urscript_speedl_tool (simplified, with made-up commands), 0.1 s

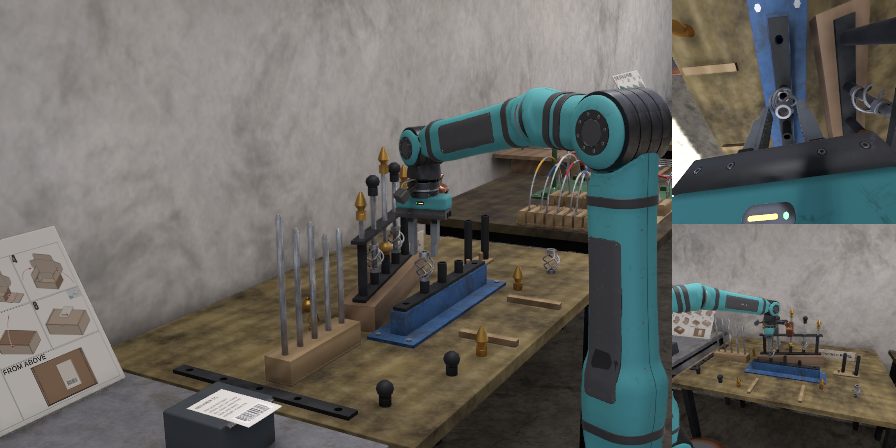R 173 488 1780, 0 100 0, -91 0 42, 35. Base. Camera 1410, -1 23 97, 100 3 0

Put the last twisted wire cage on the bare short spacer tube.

speedl(in_tool([0.001, -0.003, -0.117, 0.00, 0.00, 0.00]), a=5)
rq_move(175)
set_base([0.000, 0.000, 0.00])
